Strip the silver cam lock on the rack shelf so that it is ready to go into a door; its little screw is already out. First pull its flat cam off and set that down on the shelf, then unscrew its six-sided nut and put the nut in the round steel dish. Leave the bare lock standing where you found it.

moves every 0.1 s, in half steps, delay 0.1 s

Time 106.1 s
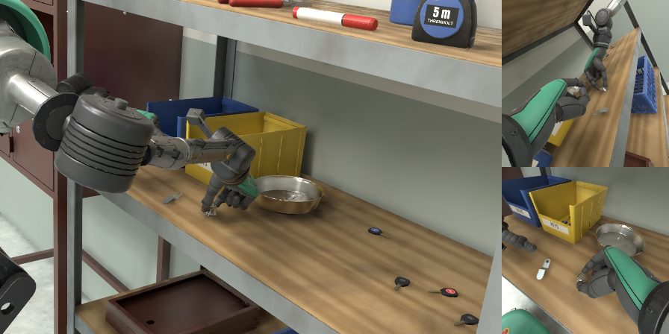C518 R495618543458585532561500579009t515529625i515563626m506543574r490540566l479539560e466557433 L462605559545589489414546523000t533422595i529390621m505460564r490463559l478463555e348609601

Rt500508498i501492498l501500497
Rm500500497r500500497
Rm500500497r500500497l501500497
Rt501507498m500500497
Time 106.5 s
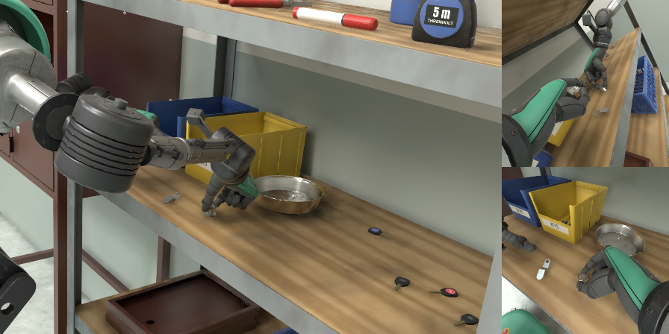C518 R495618543458585532561500579008t515529625i515562626m506543571r490540563l479539556e466558433 L462605559545589489414546523000t533422595i529390621m505460564r490463559l478463555e348609601

hold
Rm500500497r500501498l500501499
hold
hold
R498496500
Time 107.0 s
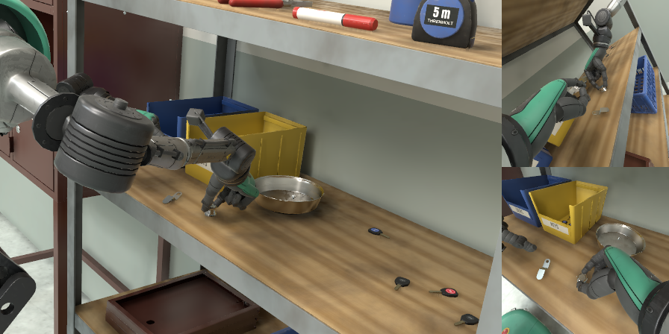C518 R495618543458585532561500579008t515529624i515562626m507544567r490541560l479540554e466558433 L462605559545589489414546523000t533422595i529390621m505460564r490463559l478463555e348609601

R498494500
R500488500
R500482500t500506499i501495499
R500478500i501497499m500500501
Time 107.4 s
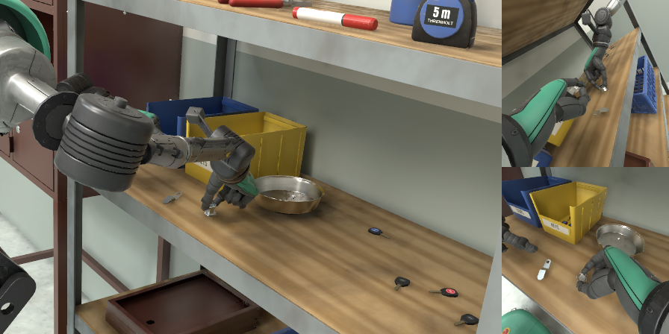C518 R494617543458585532561500579004t515532624i516559625m507544566r490541559l479540554e466557433 L462605559545589489414546523000t533422595i529390621m505460564r490463559l478463555e348609601

R498478502t500502500i500498499r500501501
R500484500i500497499l500500501
R500492500t501503499m500500501
Ri500498500
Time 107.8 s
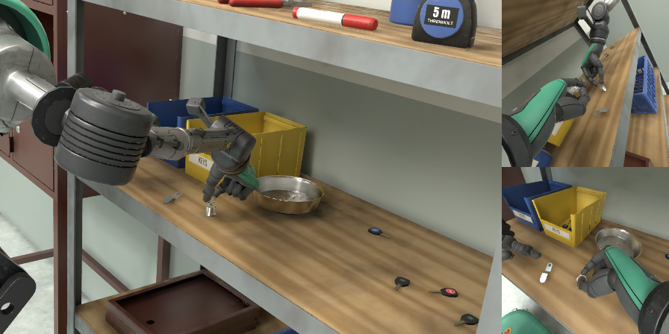C518 R494613543458585532561500579003t515533624i516558625m507544567r490541560l479540554e465555432 L462605559545589489414546523000t533422595i529390621m505460564r490463559l478463555e348609601

hold
hold
Ri500497499
hold
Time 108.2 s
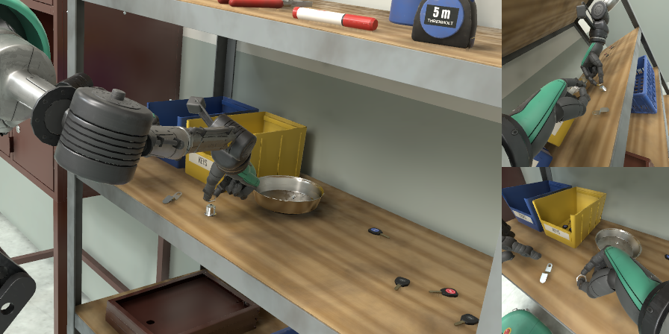C518 R494612543458585532561500579003t516533624i516558625m507543568r490542561l479540555e465555432 L462605559545589489414546523000t533422595i529390621m505460564r490463559l478463555e348609601

hold
hold
hold
R509486505
R518472509
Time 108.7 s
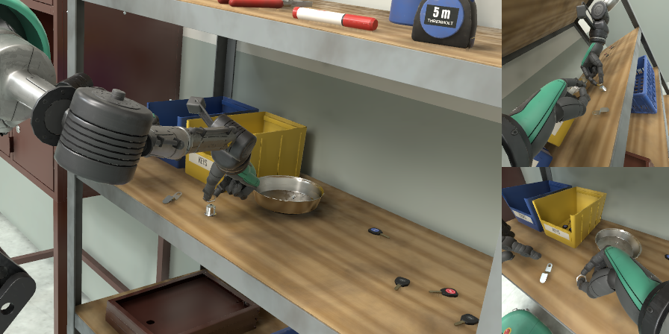C518 R494613543458585532561500579003t516533624i516558625m507543568r490542561l479540555e465555432 L462605559545589489414546523000t533422595i529390621m505460564r490463559l478463555e348609601

R525464514
R525466516
R531470519
R538476522500502498500
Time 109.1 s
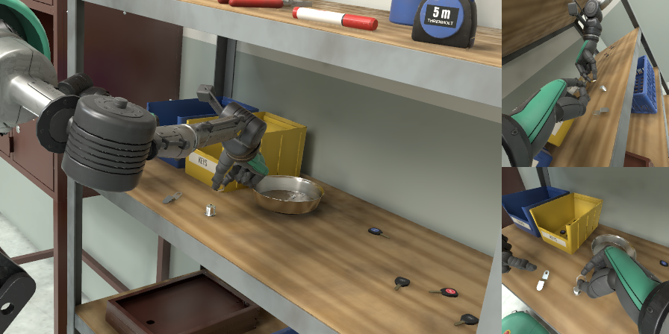C518 R499606545458585532561500579003t516533624i516558625m507543568r490542561l479540555e467558435 L462605559545589489414546523000t533422595i529390621m505460564r490463559l478463555e348609601

R551486528500504498500
R560494533500506498500
R563498537500506498500
R563498537497504496500t500505499i500497499
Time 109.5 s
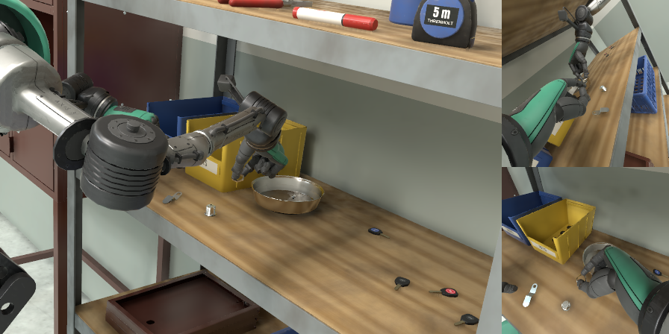C518 R509603551459585533563500578003t516533624i516558625m507543568r490542561l479540555e470567443 L461605559545589489414546523000t533422595i529390621m505460564r490463559l478463555e348609601

R564498536497504496500m500501499r499500499l500500499
R563498537499506496500i500496499
R553506530500506498500
R540518524500504498500t501505499i501496499r500500499
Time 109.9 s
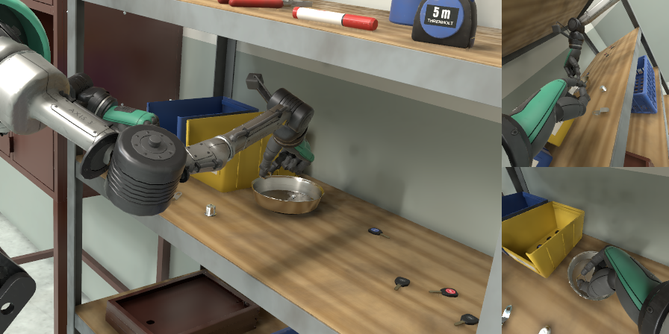C518 R522603558461586533565500576003t515533624i516558625m507544567r490542560l478540554e475573456 L462605559545589489414546523000t533422595i529390621m505460564r490463559l478463555e348609601

R524530512e506506523
R511538504500502498500
R502536500
R500532500
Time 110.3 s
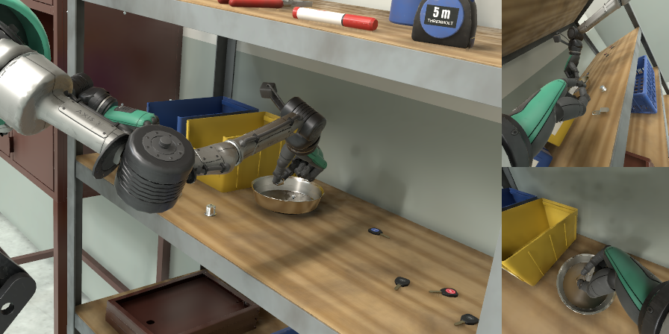C518 R528609562462587533566500575003t515533624i516558625m507544567r490541559l478540554e476574462 L462605559545589489414546523000t533422595i529390621m505460564r490463559l478463555e348609601

R500524500
R500518500
R500510500
hold
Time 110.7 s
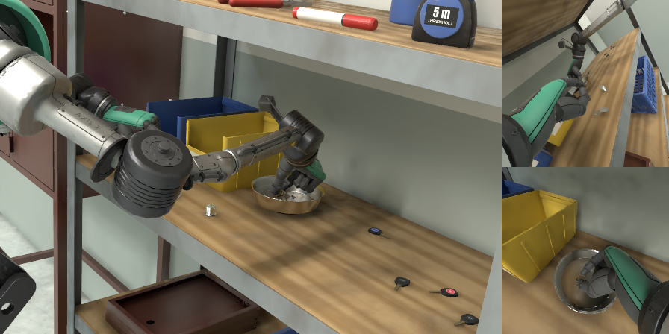C518 R528614562463587533567500575003t515533624i516558625m507544567r490541559l478540554e475576463 L462605559545589489414546523000t533422595i529390621m505460564r490463559l478463555e348609601

hold
hold
R498500500t501503499i500498499
R500502500t499500500i500499500
R500504500t500499500i500501500
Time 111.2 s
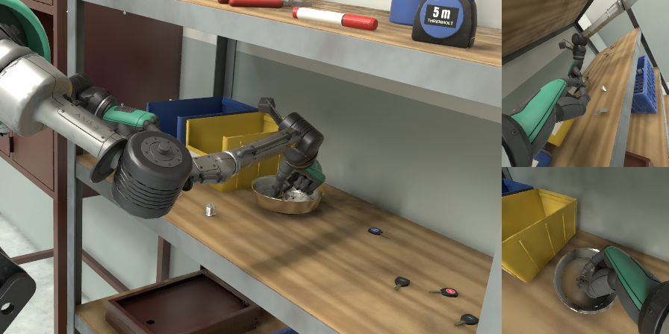C518 R528615562463587533567500574003t516533624i516558625m507544567r490541559l478540554e475577463 L462605559545589489414546523000t533422595i529390621m505460564r490463559l478463555e348609601

R500498498t500498500i500502500
R495474497500502500500t500497500i500503500
R491448493500504500500t500495500i499506500m500500502r500500501l500500501
R470444478500512500500t500491500i499511500m500499503r500500502l501499502
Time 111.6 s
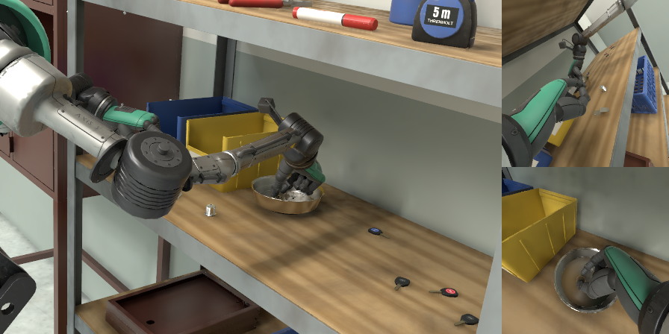C518 R527614562463587534567500574006t515531624i516559625m507544567r490541559l478540554e475576462 L462605559545589489414546523000t533422595i529390621m505460564r490463559l478463555e348609601

R445458462500520500500i499510500m500499505l501498503
R423482445498528498500t500495500m500499504r500500502l501499503
R409496439498532498500r500500502
R403504440498534500500i500501500m499500502r500500502l500500502
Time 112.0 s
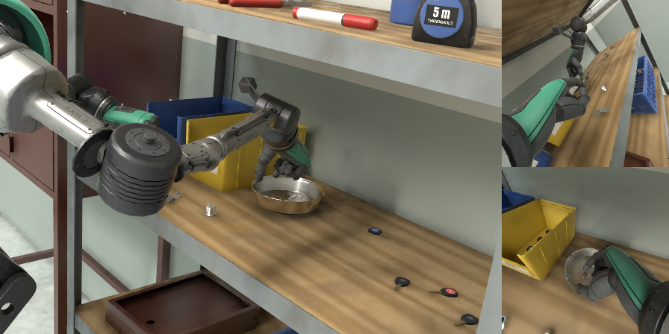C518 R518605555469587538576500564019t515523624i515571625m507543572r490541562l479538557e472569447 L462605559545589489414546523000t533422595i529390621m505460564r490463559l478463555e348609601

R408508446500532502500r500500502
R426518457500522502500r500500502
R447528470500514502500m500500501l500501501
R464534479500508502500r500499501
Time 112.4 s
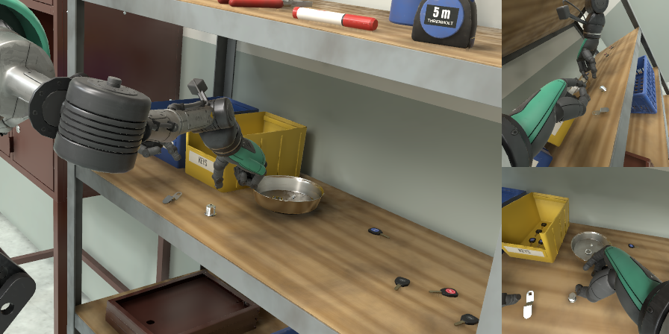C518 R501607543478588543588499547020t515522624i515572625m506543573r490541564l478538559e465549431 L461605559545589489414546523000t533422595i529390621m505460564r490463559l478463555e348609601

R473534484500506502500r500499501
R484522490r500499501
hold
hold
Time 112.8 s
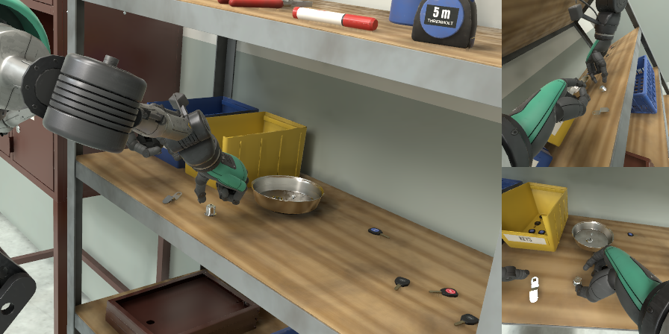C518 R495613540479587544591500542020t515522624i515572625m506543574r490540566l478539559e463545429 L462605559545589489414546523000t533422595i529390621m505460564r490463559l478463555e348609601

R500500500
hold
hold
R499508504
R495518509t501509499i501492499m500501499r500500499l501500499
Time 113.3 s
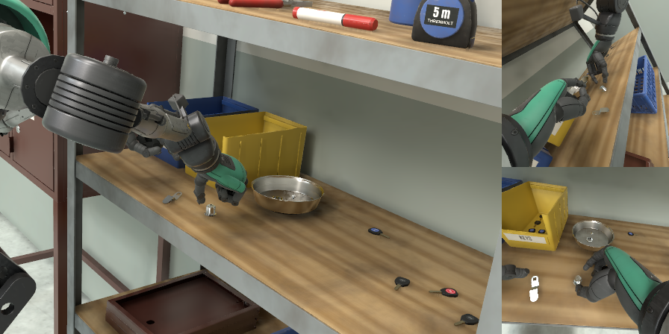C518 R495613540479587544590500543020t515522624i515572625m506543574r490540566l478539559e463545429 L462605559545589489414546523000t533422595i529390621m505460564r490463559l478463555e348609601

R493522509t500502500i500499500m500501500r500500501l501500500
R495518507t500506499i500494499r500501500
R497516507t499498501i499502501m500500501r500500501
R499514504
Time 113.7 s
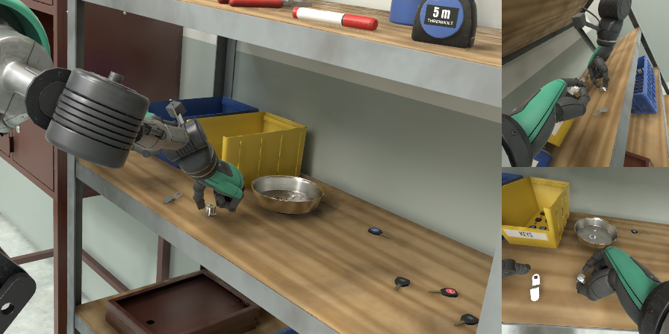C518 R494617542479587544590500543013t515527624i516567625m506544574r490540566l479539559e464549430 L462605559545589489414546523000t533422595i529390621m505460564r490463559l478463555e348609601

hold
R500502500t500499500
R500500500
hold
Rt500504500i500496500
R500500500498500500500t500506500i500493500
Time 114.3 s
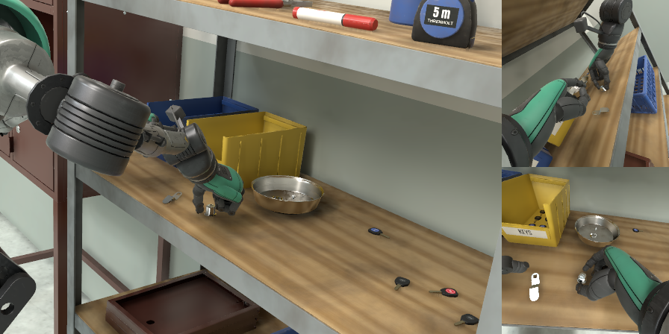C518 R494619542479587544590500543017t515525625i515570626m506544574r490540566l479539559e464552431 L462605559545589489414546523000t533422595i529390621m505460564r490463559l478463555e348609601

hold
Rt500505500i500493500
Rt500505500i500493500
Rt500505500
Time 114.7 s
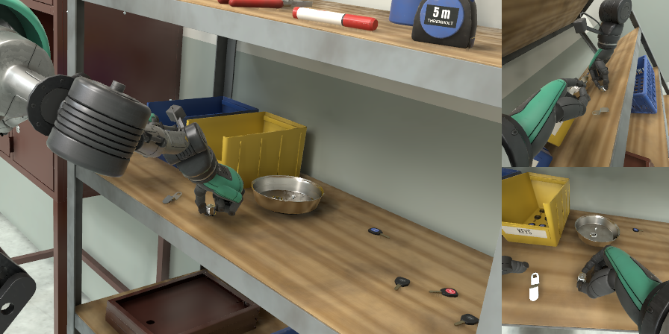C518 R494619542479588543590500543007t515531625i515563626m506544574r490540566l479539559e464552431 L462605559545589489414546523000t533422595i529390621m505460564r490463559l478463555e348609601

Rt501504499i501494498r500500499
Rt501508497i502491496m500500497r500500497l500500498
Rt501512495i502487495
Rt501513496i502489496m500500497r500500497l501500497
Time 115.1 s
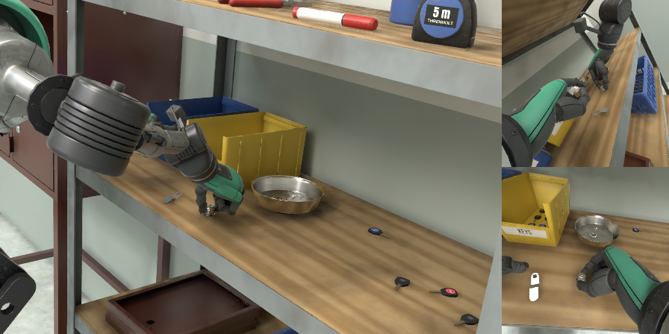C518 R494619542479588543590500543006t515531625i516560626m506544574r490540565l479539559e464552431 L462605559545589489414546523000t533422595i529390621m505460564r490463559l478463555e348609601

Rm500500497r500500497
R500496500m500500497r500500497l501500498
R504484497m500500497r500500497l500500498
R511474492
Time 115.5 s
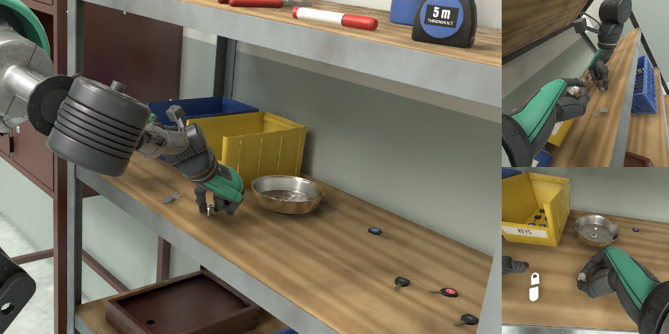C518 R494619542479588543590500543005t515532624i516560625m506544569r490540562l479539556e464552431 L462605559545589489414546523000t533422595i529390621m505460564r490463559l478463555e348609601

R533478481500498500500m500500497r500500497l500500498
R558488469500494500500
R578494457500494500500m500500497r500501498l500501498
R588494454502494500500
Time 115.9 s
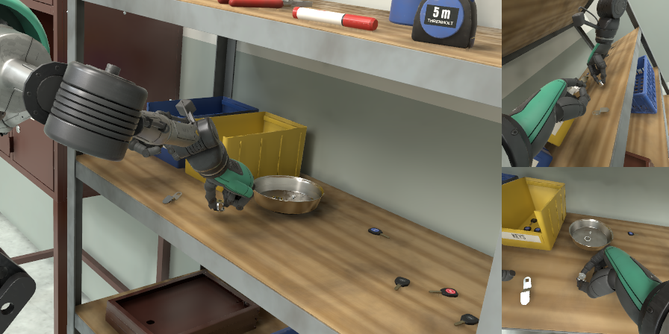C518 R500615539478588543590500544005t515532624i516560625m506544566r491540559l479539553e464547429 L461605559545589489414546523000t533422595i529390621m505460564r490463559l478463555e348609601

R592494453502494500500m500501497l500501499
R592494455500492500500r499501499l500501499
R587496464500492500500
R583500477500494498500
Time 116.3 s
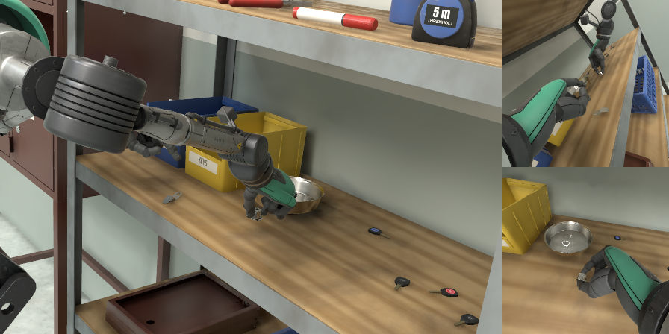C518 R519614529476588542588500548006t515532624i516560625m506545563r490541557l478541552e464546429 L462605559545589489414546523000t533422595i529390621m505460564r490463559l478463555e348609601

R583502485500494498500r500502499l500501499
R583502489e520566537
R583504489500496500500e524560547
R579504489500494498500
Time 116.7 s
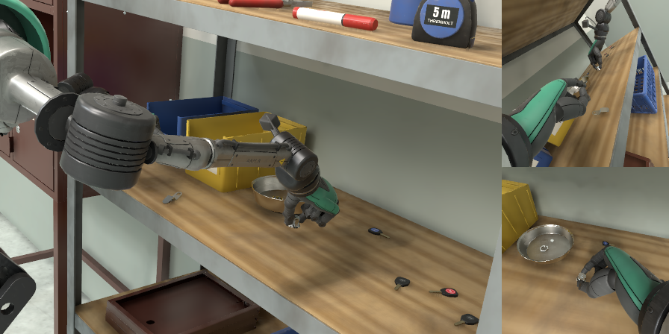C518 R536615525475587541585500552006t515532624i516560625m506545563r490543556l478542551e467558435 L462605559545589489414546523000t533422595i529390621m505460564r490463559l478463555e348609601

R564508492
R548508494500498498500
R528510496
R514512498500500500500
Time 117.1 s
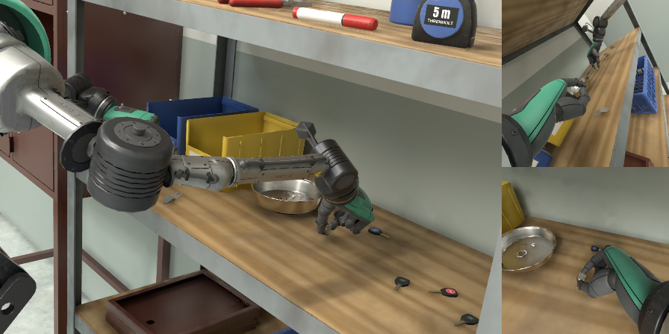C518 R549616524473587541584500555006t515532624i516560625m506545563r490543556l478542551e471567445 L462605559545589489414546523000t533422595i529390621m505460564r490463559l478463555e348609601

hold
hold
hold
R500500500
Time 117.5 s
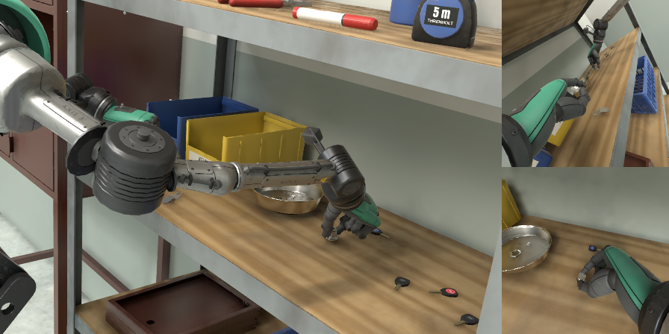C518 R551618523473587541584500555006t515532624i516560625m506545563r490543556l478542551e472569447 L462605559545589489414546523000t533422595i529390621m505460564r490463559l478463555e348609601

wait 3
R500502498
R502506498
R502508498
R500506500
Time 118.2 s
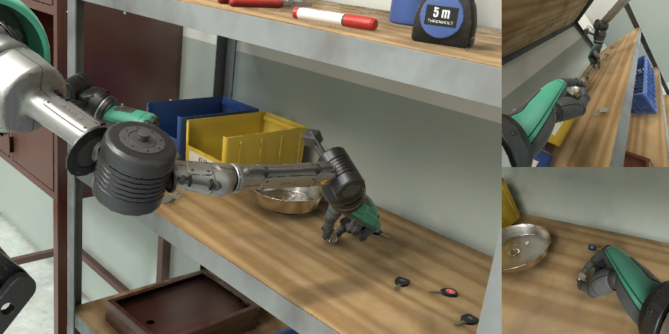C518 R551619523473587541584500555006t515532624i516560625m506545563r490543556l478542551e472569447 L462605559545589489414546523000t533422595i529390621m505460564r490463559l478463555e348609601

R500504500
R498504500
R498504500t502512497
R500504500
hold
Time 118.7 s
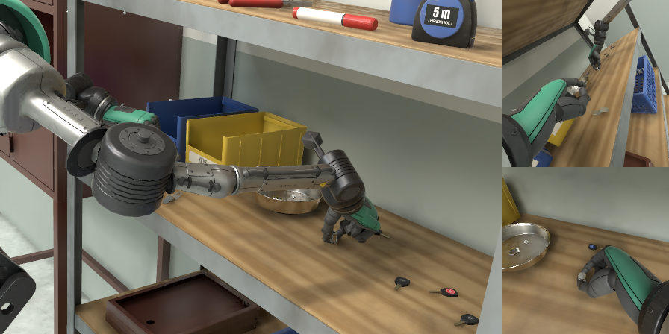C518 R551620523474587541584500555005t515532624i516560626m506545563r490543556l478542551e472570447 L461605559545589489414546523000t533422595i529390621m505460564r490463559l478463555e348609601

R500504500
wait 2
Rt500506498i500494498
Rt499500500i500499500
Rt500499500i500501500
Rt500499500i500502500
Rt500498500i500502500
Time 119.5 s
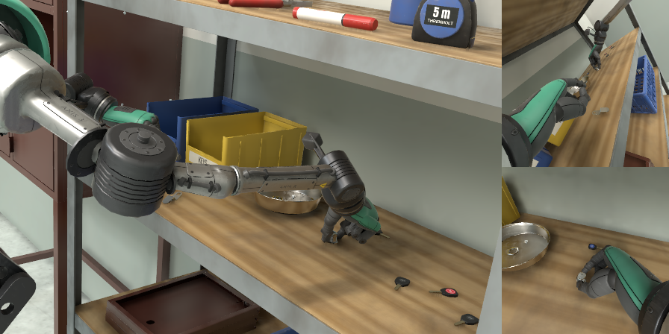C518 R551620523473587541584500555008t516530625i516562626m506545563r490543556l478542551e472570448 L461605559545589489414546523000t533422595i529390621m505460564r490463559l478463555e348609601

Rt500497500i500503500
Rt500491500i500508500m500499504r500500503l500498503
Rt499489500i499509500r500499504l500499503
Rt499491500m500498508r500497505l501498506
